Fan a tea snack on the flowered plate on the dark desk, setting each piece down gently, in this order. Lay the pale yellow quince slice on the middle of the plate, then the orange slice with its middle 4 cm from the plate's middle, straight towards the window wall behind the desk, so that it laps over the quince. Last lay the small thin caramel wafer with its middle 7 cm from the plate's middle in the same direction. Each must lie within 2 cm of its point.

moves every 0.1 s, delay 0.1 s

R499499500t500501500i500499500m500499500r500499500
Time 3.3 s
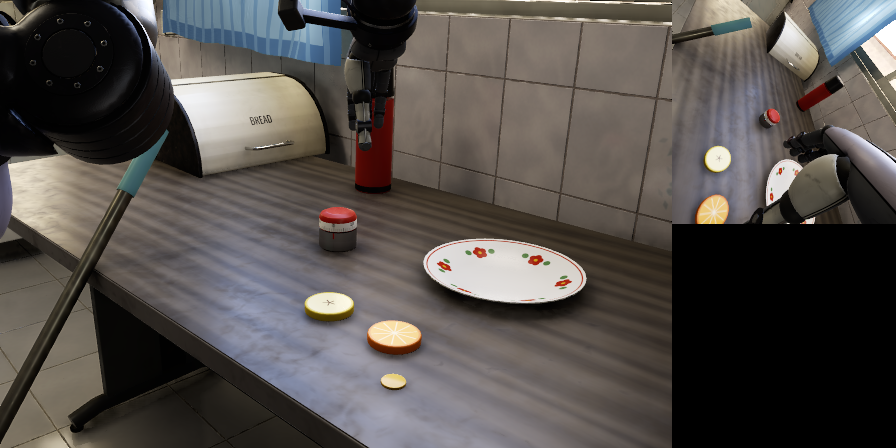C520 R506536425500600500496500600081t513490603i518589604m503590605r489590602e446457410

R498504502t500505501i500495501m500495500r500495500
R497510505
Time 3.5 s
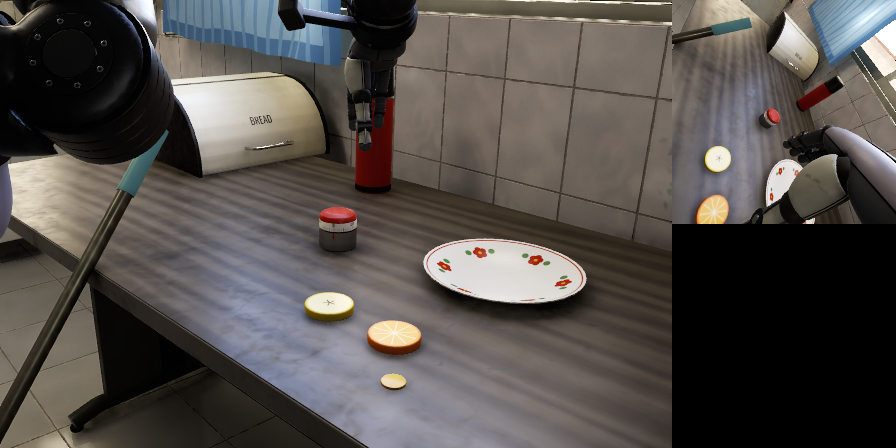C520 R506536425500600500496500600081t513492604i518587605m503588605r489588602e446457410

R495521510500501500500t500504501m500499500r500496500
R493532515500502500500t500501500m500498500
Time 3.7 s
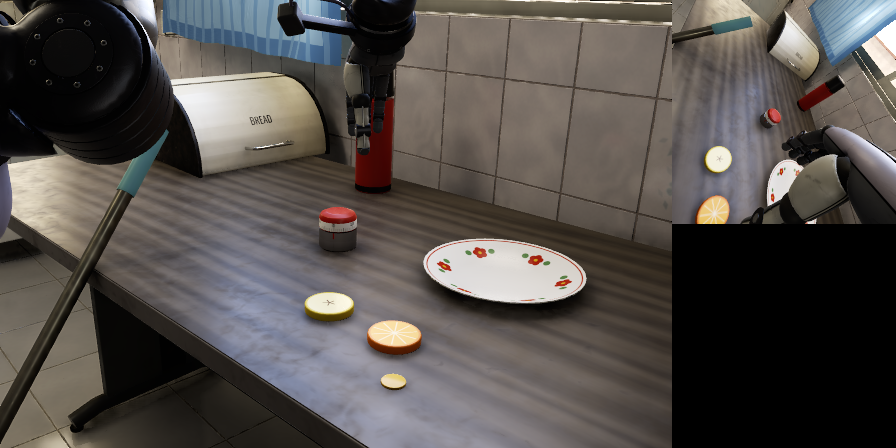C520 R506538426500600500497500600078t513494604i518584605m503585605r490585602e447458411

R491543519500503500500
R490550522500504500500
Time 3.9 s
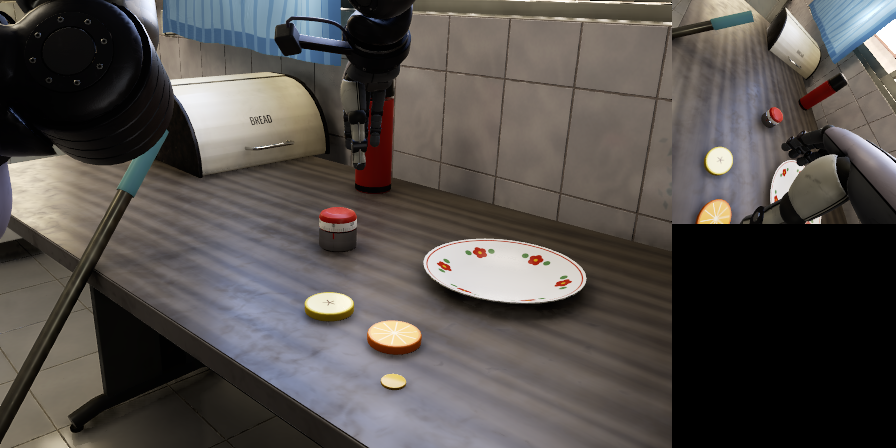C520 R504545429500600500498500600077t513495604i518584605m503584605r490584602e448459414

R490555524500505499500
R489557525500505499500
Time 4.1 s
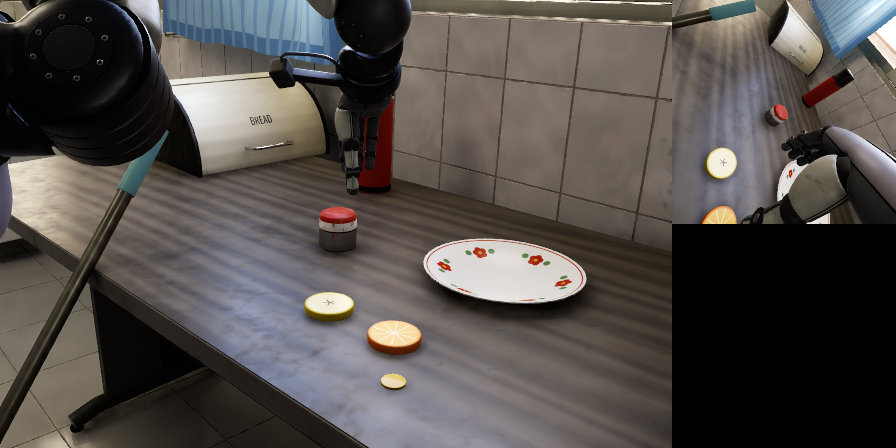C520 R503554433500600500500500600077t513495604i518584605m503584605r490584602e451462419

R489557525500505499500
R489557525500505500500
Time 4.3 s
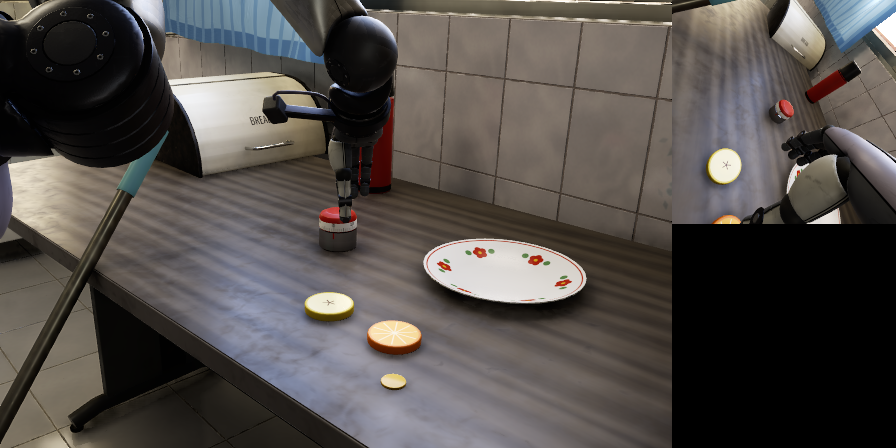C520 R502563437500600500503500600077t513495604i518584605m503584605r490584602e453467423

R490554524500505500500
R490550522501504500500
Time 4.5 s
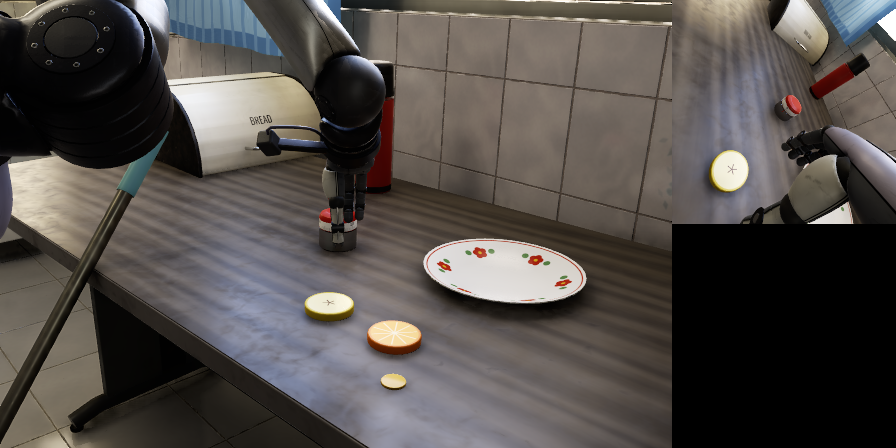C520 R500573441500600499506501600077t513495604i518584605m503584605r490584602e456472428

R491541518501503500500e505532523
R493532514501503500500
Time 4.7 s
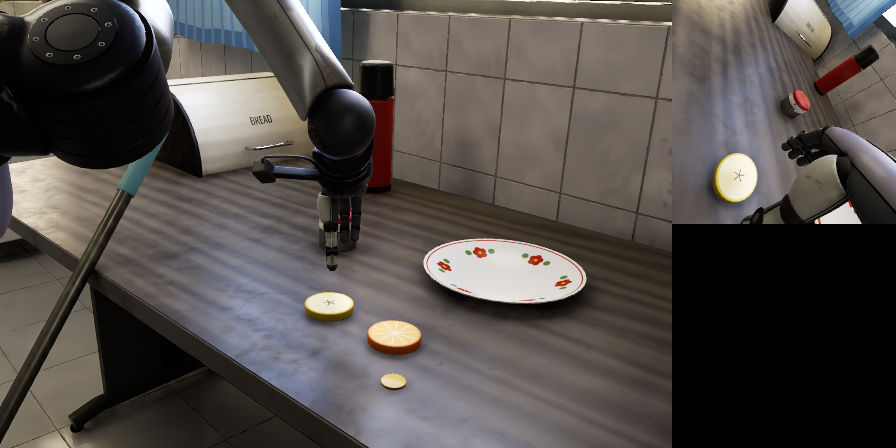C520 R499580445500600500508500600077t513495604i518584605m503584605r490584602e457477432

R495520509
hold
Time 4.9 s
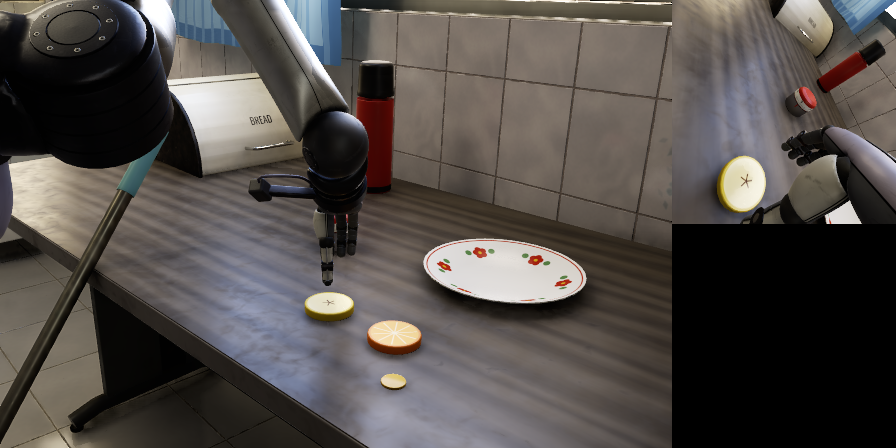C520 R498584447500600500509500600077t513495604i518584605m503584605r490584602e457481434

R499504501
hold
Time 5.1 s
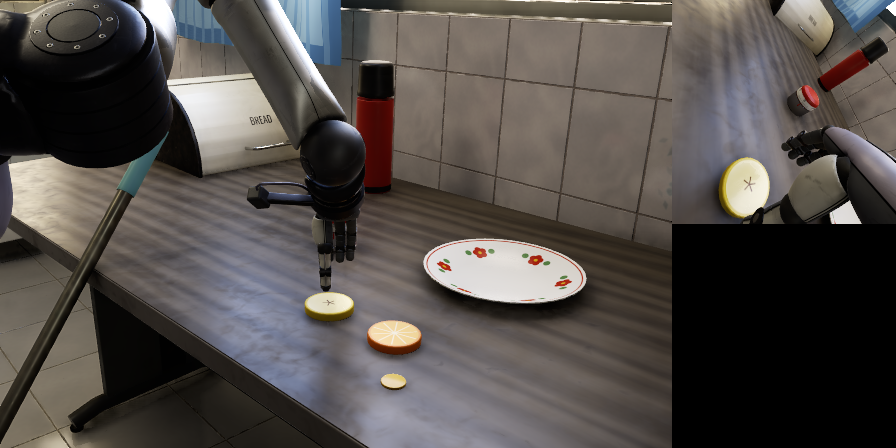C520 R498585447500600500510500600077t513495604i518584605m503584605r490584602e457482435

hold
R499499500
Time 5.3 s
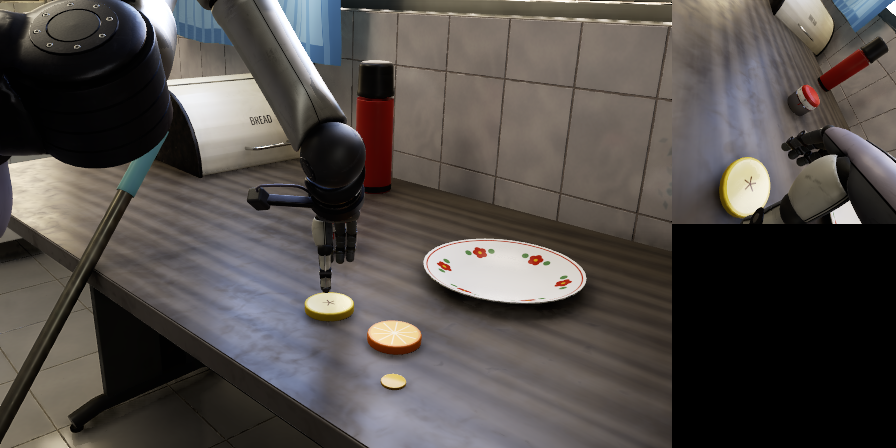C520 R498586447500600500510500600077t513495604i518584605m503584605r490584602e457482435

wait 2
R499498499
R498498499
hold
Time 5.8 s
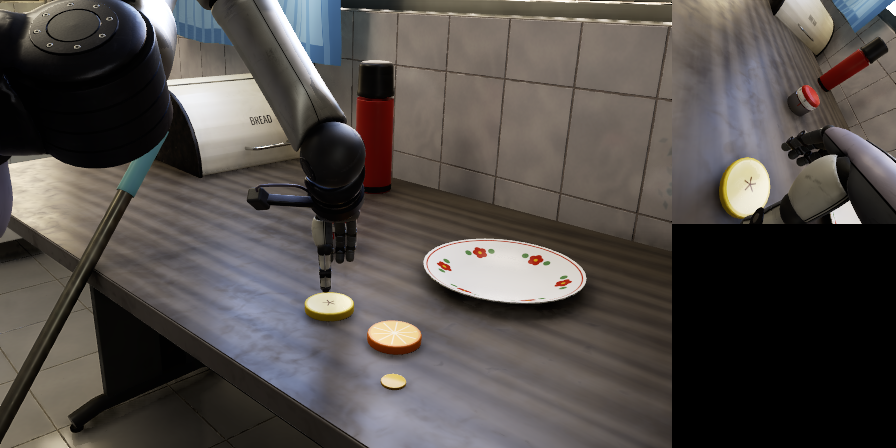C520 R498585447500600500510500600077t513495604i518584605m503584605r490584602e457482435

hold
R499499500
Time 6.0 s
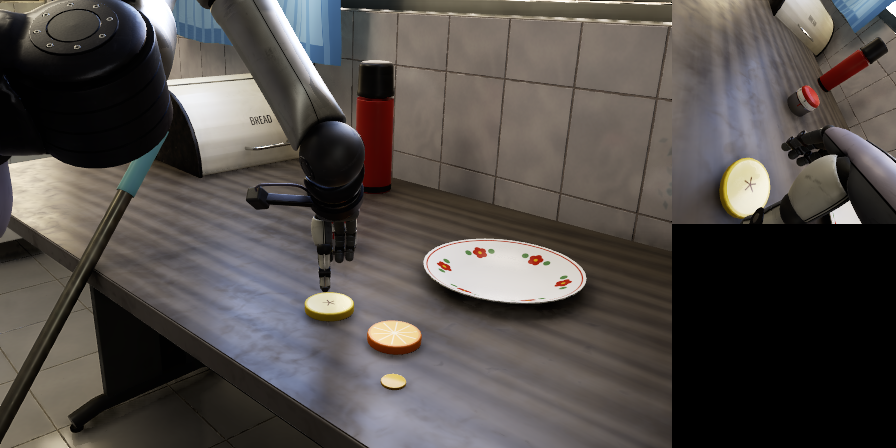C520 R497585447500600500510500600077t513495604i518584605m503584605r490584602e457482435

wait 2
R499506500
R499513500
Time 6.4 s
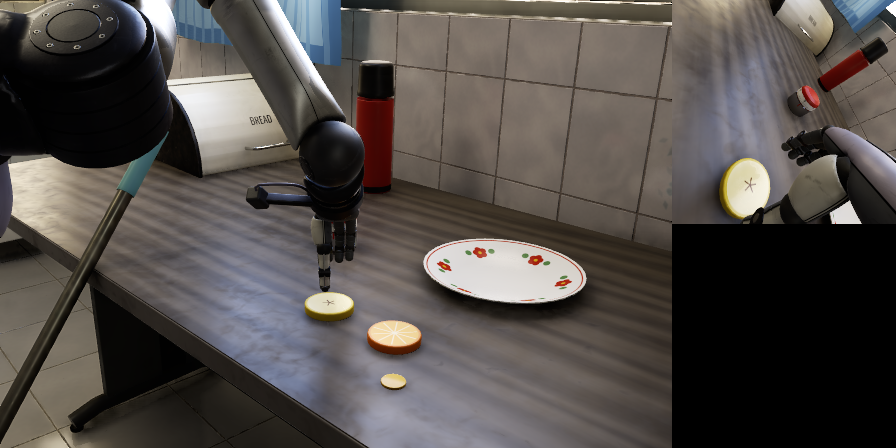C520 R497586447500600500510500600077t513495604i518584605m503584605r490584602e457482435

R500522500
R500527500
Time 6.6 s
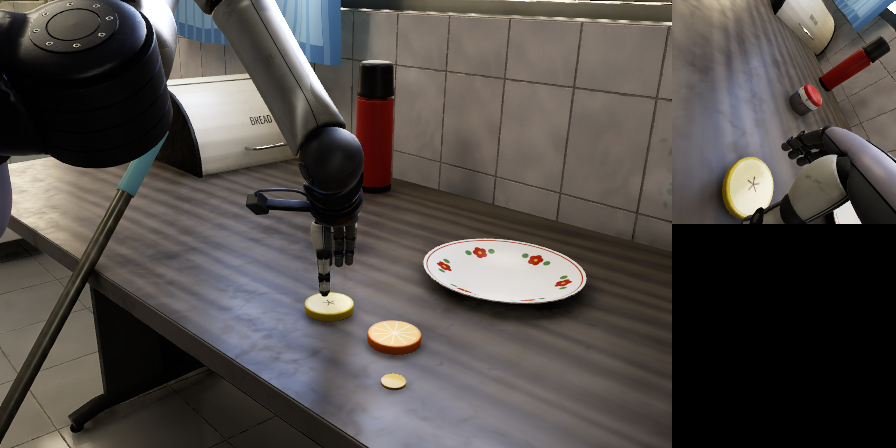C520 R497589447500600500510500600077t513495604i518584605m503584605r490584602e458485436

R499526500
R499521500500500499500
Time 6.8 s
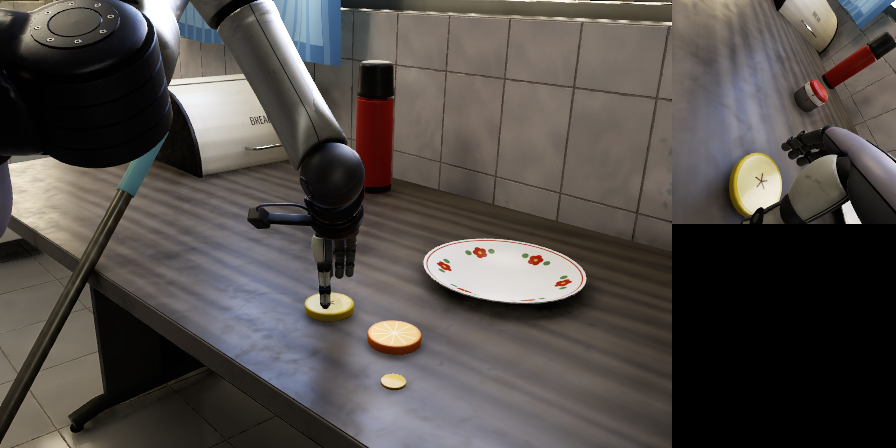C520 R498594447500600500510500600077t513495604i518584605m503584605r490584602e460489438

R499513500
hold
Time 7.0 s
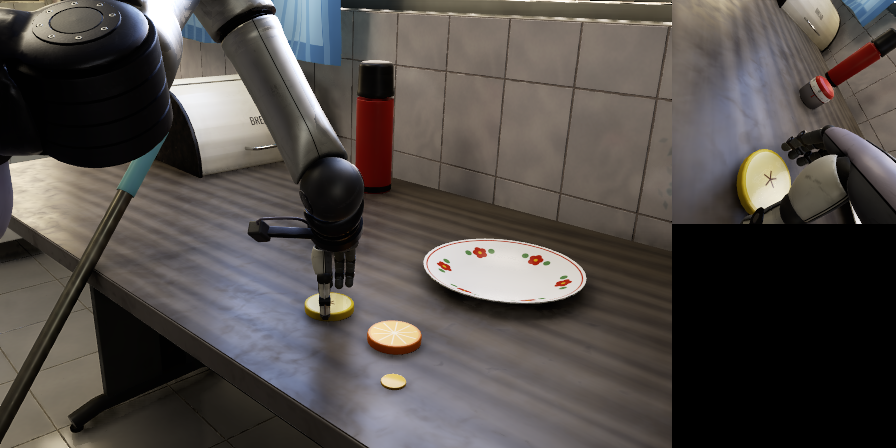C520 R497596448500600500510500600077t513495604i518584605m503584605r490584602e461491439

hold
hold
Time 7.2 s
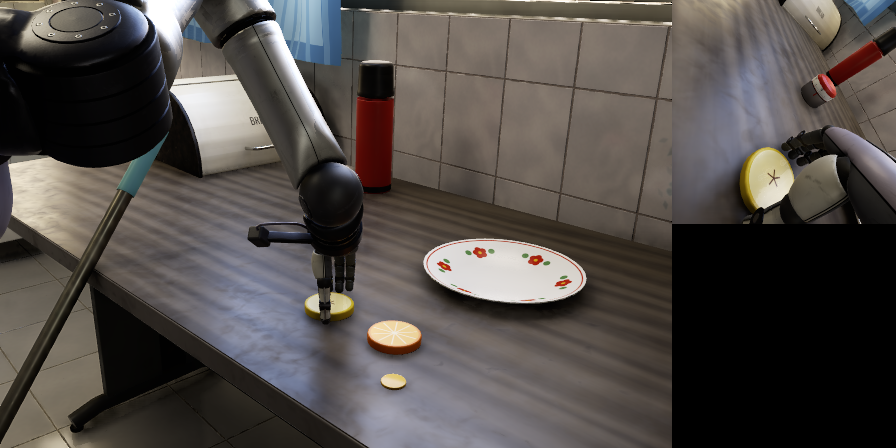C520 R498597448500600500510500600077t513495604i518584605m503584605r490584602e461492439

hold
Rt500506500i500495500m500496500r500496500
Rm500495500r500495500
Rt500506500i500495500m500495500r500495500
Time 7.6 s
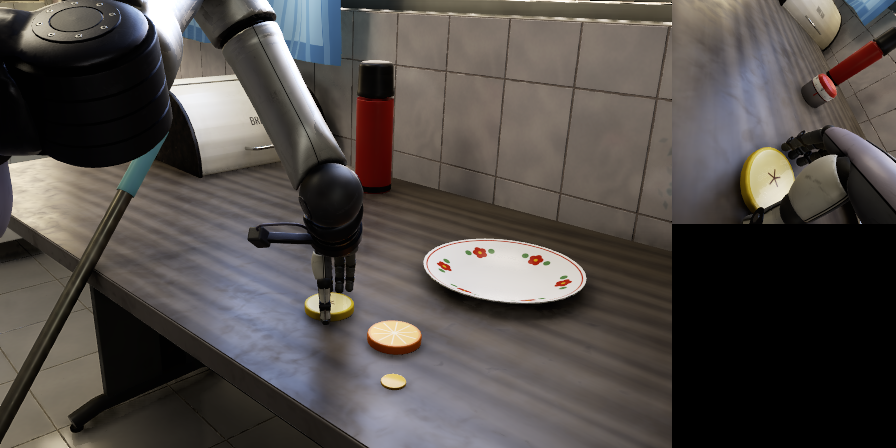C520 R498597448500600500510500600071t513498604i518581605m503582605r490582602e461492439

Rt500506500i500495500m500495500r500495500
Rt500506500i500495500m500495500r500495500
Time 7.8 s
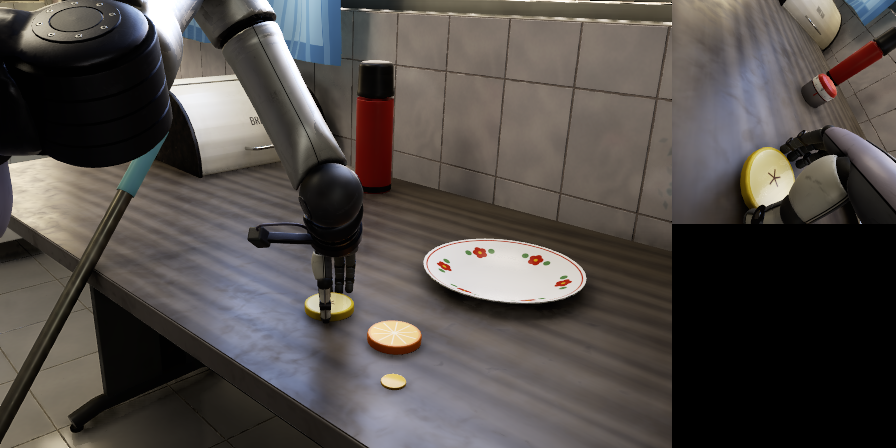C520 R498597448500600500510500600063t513502604i518578605m503578605r490578602e461492439

Rt500501500i500499500m500495500r500495500
Rt500502500i500499500m500499500r500495500
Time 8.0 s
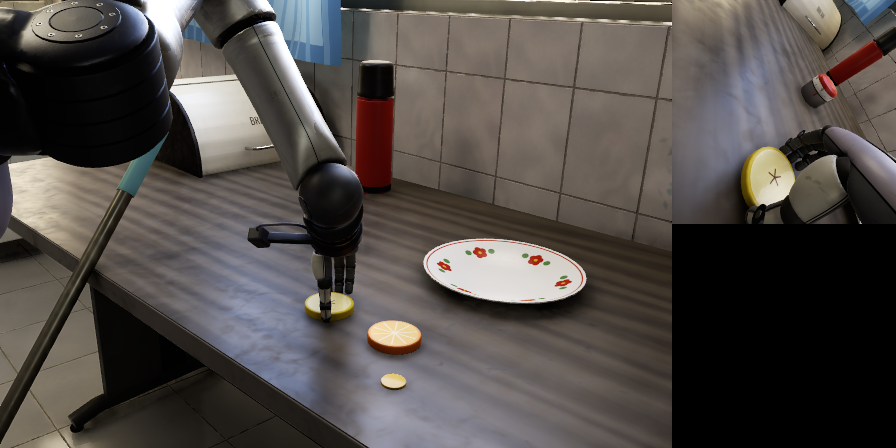C520 R498597448500600500510500600062t513502604i518577605m503576605r490573602e461492439

Rt500507500i500497500
R499498499
R499492500m500499500r500499500
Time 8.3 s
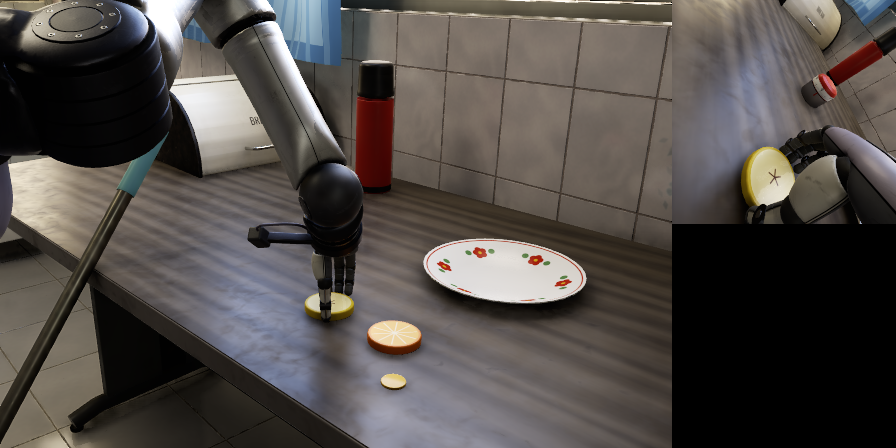C520 R498597448500600500510500600060t513503604i518577605m503576605r490572602e461492439

R501484500500501500500i500496501m500498500r500499500
R508474503500504500500
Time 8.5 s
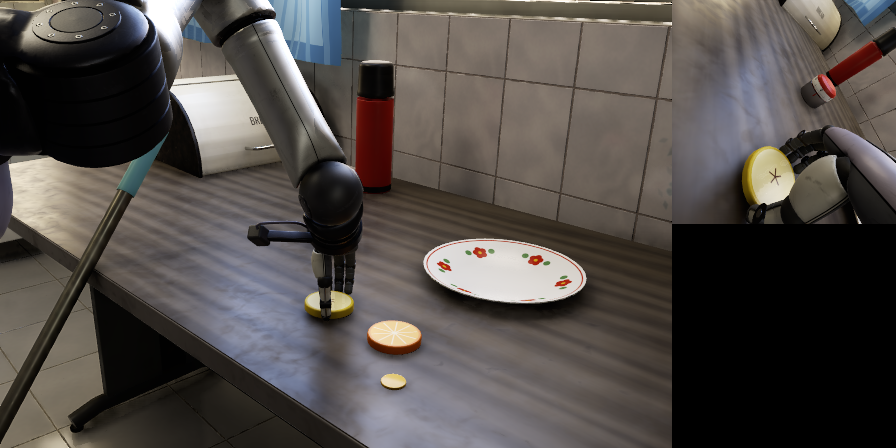C520 R498595448500600500510500600060t513504604i518577605m503576605r490571602e460490439

R517467506500507500500
R532471512500510500500e507480489
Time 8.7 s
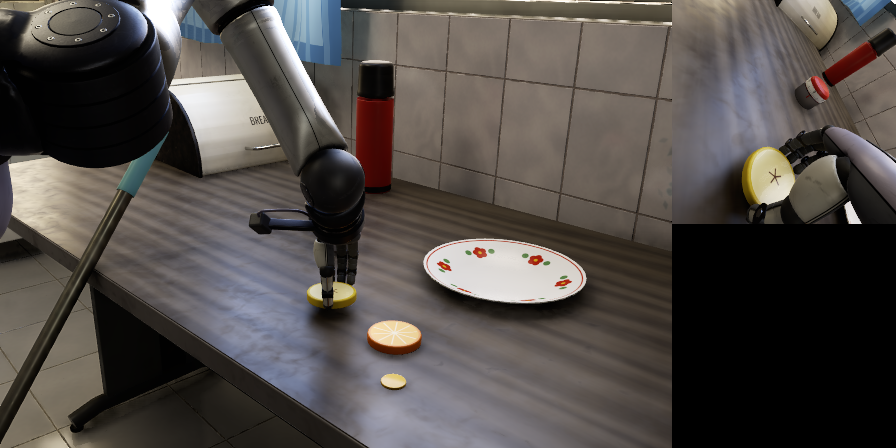C520 R500590448500600500513500599059t513504604i518576606m503576605r490571602e460486437

R546480518500512500500
R556489522500513500500
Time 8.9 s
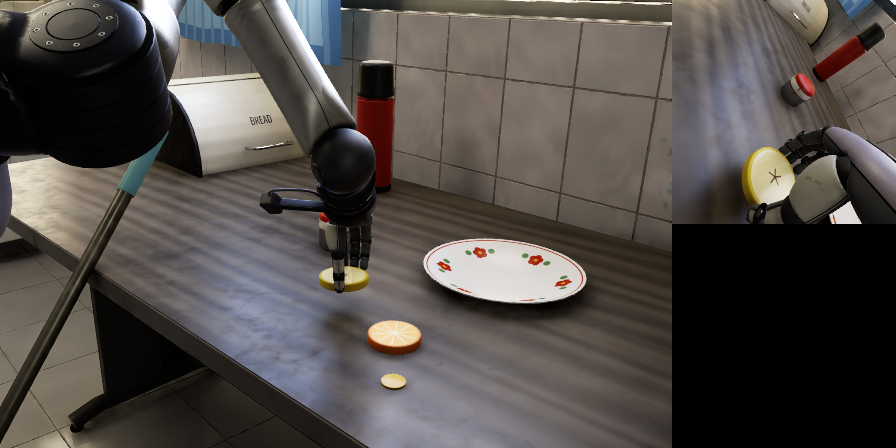C520 R506586451500600500519500598059t513504604i518576606m503576605r490571602e462483435

R561495523500513500500
R562497523500513500500
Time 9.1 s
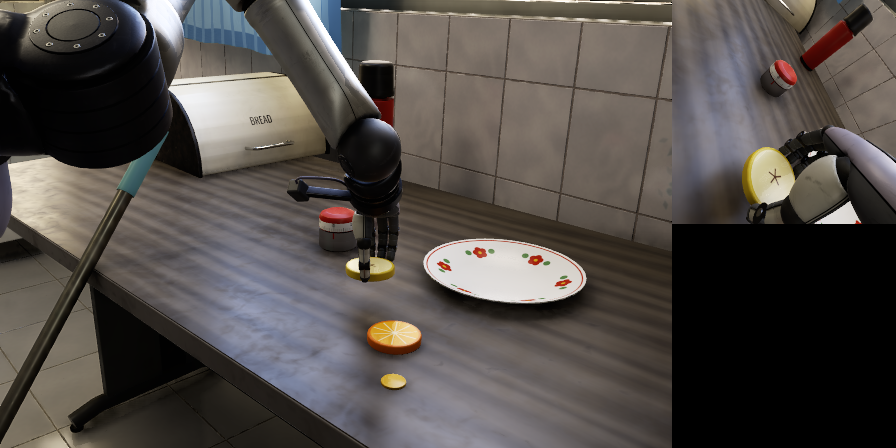C520 R516586455500600500526500596058t513505604i518576606m503576605r490571602e467484435

R562498523500513499500
R562498523500514499500e532518498
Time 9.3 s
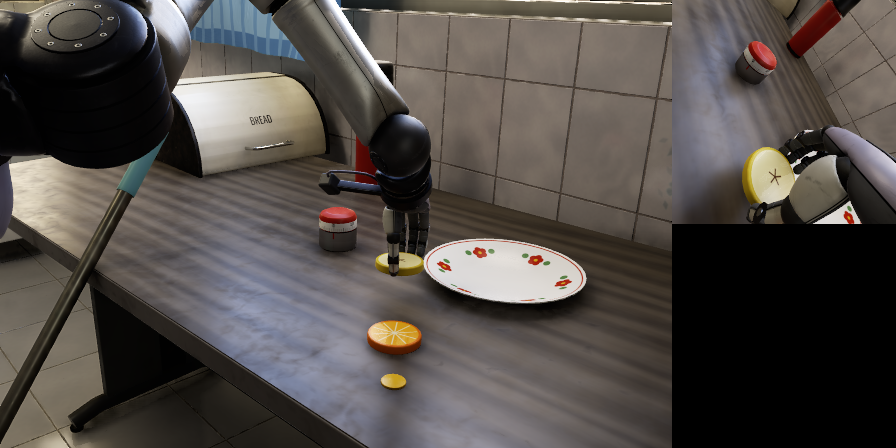C520 R526586459499600499533501594058t513505604i518576606m503576605r490571602e473485434

R562498524501514499500
R562499523501514499500
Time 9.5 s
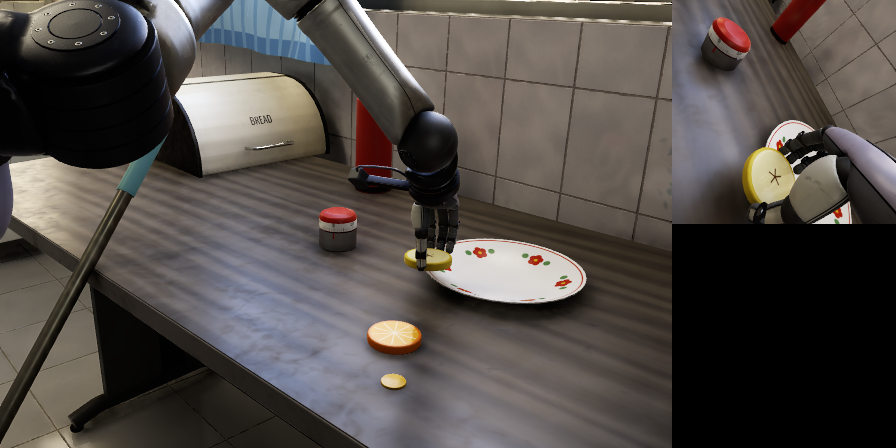C520 R537586463499600499541501591058t513505604i518576606m503575605r490571602e479489434

R561500523501513499500
R556504521500512499500
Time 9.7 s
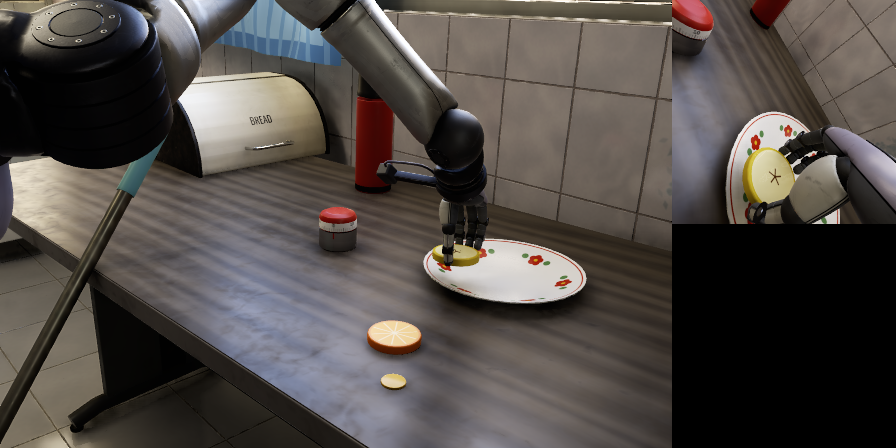C520 R547586466500600500547500588057t513505604i518575606m503575605r490571602e484493433

R548510518500511499500i500497500m500498500r500499500
R533515513501509499500
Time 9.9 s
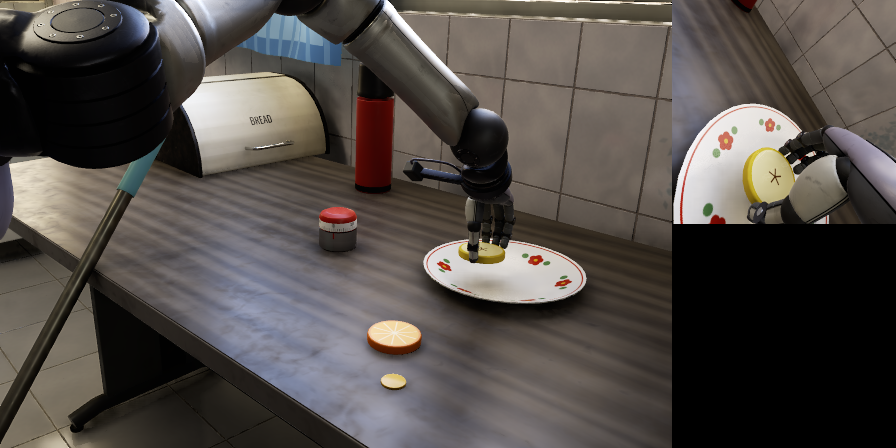C520 R555587470500600499553501585057t513506604i518575606m503575605r490571602e489498432

R519517507501507499500
R507513503
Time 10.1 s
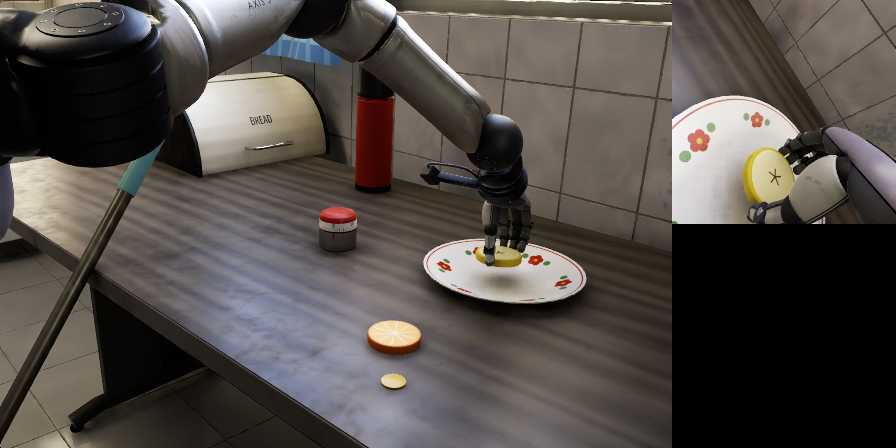C520 R560590471500600500557500582056t513506604i518575606m503575605r490570602e491503432

Rt500505501i500497500m500498500r500499500
hold
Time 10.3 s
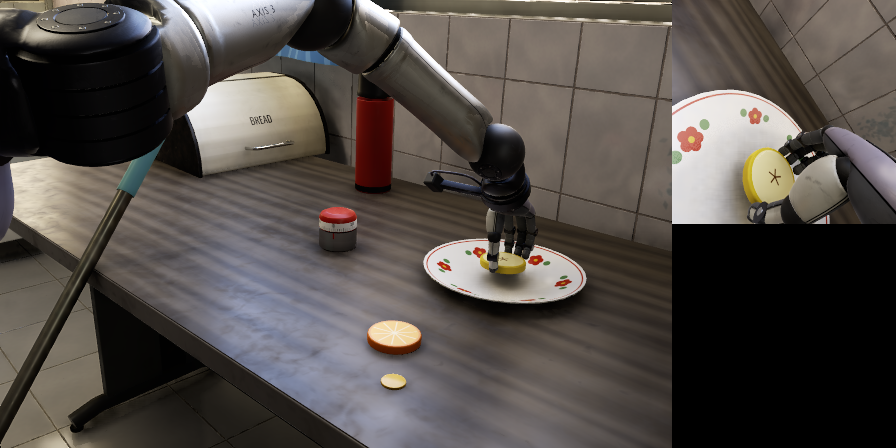C520 R560592472500600500558500582056t513506604i518575606m503574605r490570602e491504432

hold
hold
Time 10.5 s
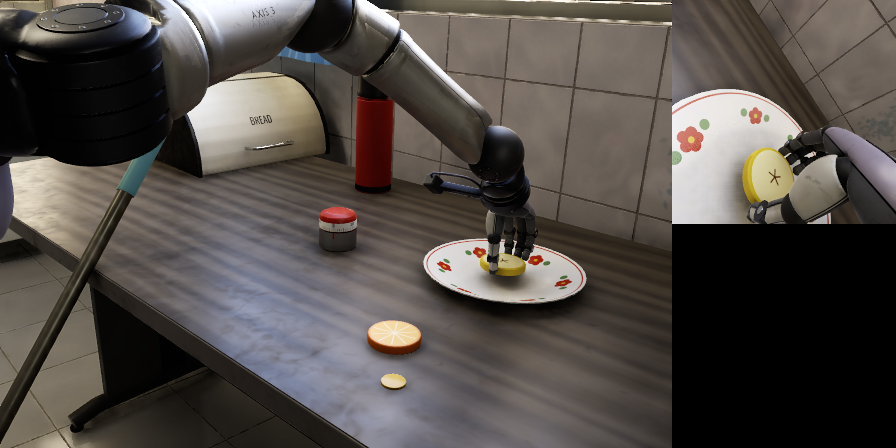C520 R560592472500600500558500581055t513506605i518574606m503574605r490569602e492505432

hold
R499503499
R499507499
